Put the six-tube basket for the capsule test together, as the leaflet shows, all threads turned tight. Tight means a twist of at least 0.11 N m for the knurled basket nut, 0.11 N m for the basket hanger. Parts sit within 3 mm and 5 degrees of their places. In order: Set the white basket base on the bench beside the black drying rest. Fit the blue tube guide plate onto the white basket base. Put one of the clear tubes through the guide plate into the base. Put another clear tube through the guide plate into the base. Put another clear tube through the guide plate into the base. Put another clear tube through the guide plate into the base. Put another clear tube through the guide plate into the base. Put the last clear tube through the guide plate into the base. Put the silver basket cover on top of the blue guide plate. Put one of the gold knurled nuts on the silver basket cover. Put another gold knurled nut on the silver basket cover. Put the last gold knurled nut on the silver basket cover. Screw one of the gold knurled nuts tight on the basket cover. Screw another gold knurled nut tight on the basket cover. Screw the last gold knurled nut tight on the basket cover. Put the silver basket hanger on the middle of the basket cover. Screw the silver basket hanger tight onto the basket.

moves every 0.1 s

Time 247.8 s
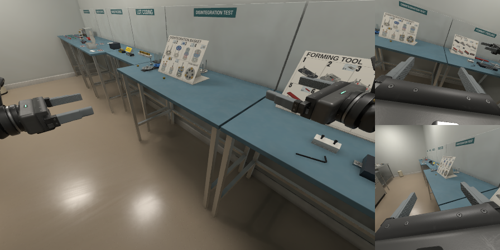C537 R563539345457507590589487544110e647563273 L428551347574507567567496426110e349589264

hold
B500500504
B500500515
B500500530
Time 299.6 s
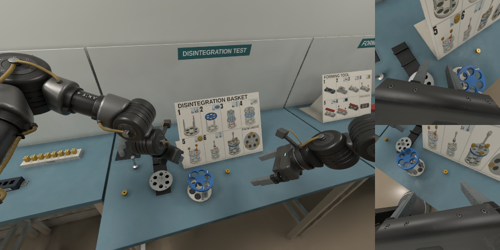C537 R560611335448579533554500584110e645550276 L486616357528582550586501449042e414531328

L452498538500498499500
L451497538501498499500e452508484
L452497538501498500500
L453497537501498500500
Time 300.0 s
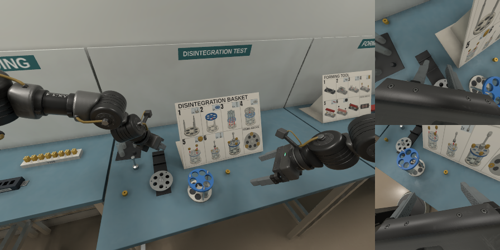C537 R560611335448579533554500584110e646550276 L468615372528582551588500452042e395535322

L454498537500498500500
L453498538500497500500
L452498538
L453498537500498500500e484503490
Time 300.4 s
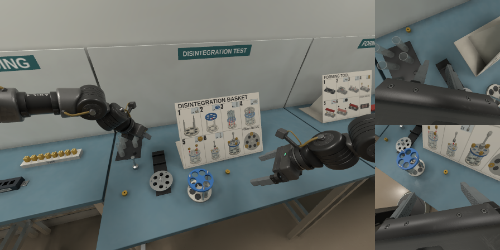C537 R560611335448579533554500584110e646550276 L451615384526582551589500454042e384538317

L456498535500498500500
L460497532501498500500
L467498526501498500500
L473498521
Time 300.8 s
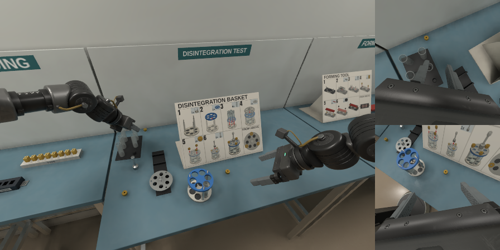C537 R560611335448579533554500584110e646550276 L434614398525582552590500456042e381539315

L484499512
hold
hold
hold
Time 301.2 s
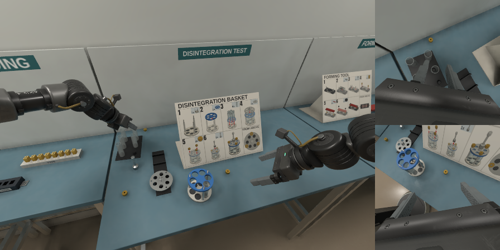C537 R560611335448579533554500584110e646550276 L431613400525581552590500457042e380540315

hold
L500505500
L499512500
L499522499
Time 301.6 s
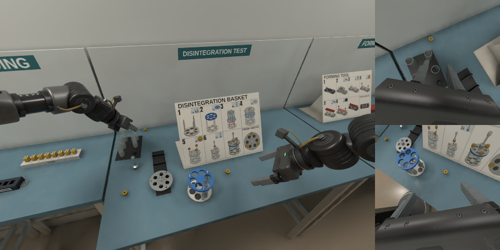C537 R560611335448579533554500584110e646550276 L431615400525581552590500457042e380541315

L499527499
L500524499
L500516500
hold
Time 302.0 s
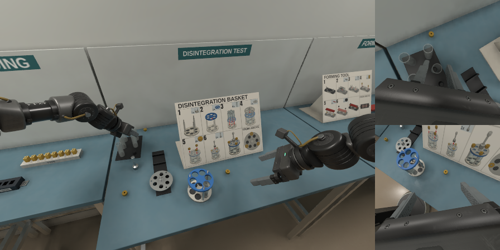C537 R560611335448579533554500584110e646550275 L431625400525581552590500457042e381546316

hold
hold
L500500500500500500460
L500500500500500500460
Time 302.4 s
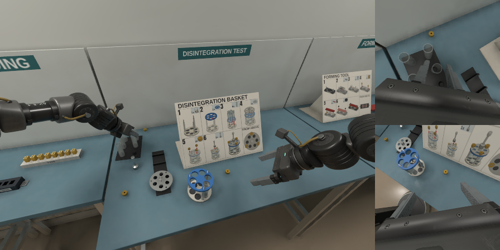C537 R560611335448579533554500584110e646550276 L431625400525581552590500457040e380546316

L500500500500500500460
hold
hold
hold
hold
L500501500
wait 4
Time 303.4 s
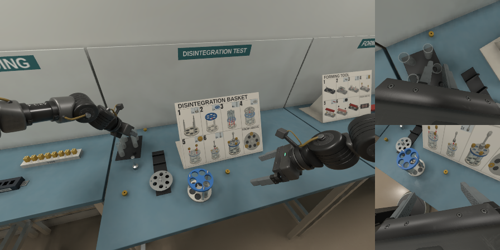C537 R560611335448579533554500584110e646550276 L431625400525581553590501457024e381547316

L500492499
L500482499
L504464498e500476496
L509453493499500500500
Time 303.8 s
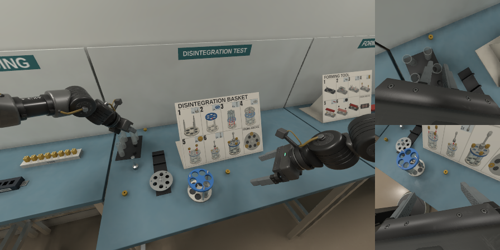C537 R560611335448579533554500584110e646550275 L432616399525581553590500457024e380543315

L522452485498501501500
L534462476497502502500
L544477470497502502500
L548488468497502502500
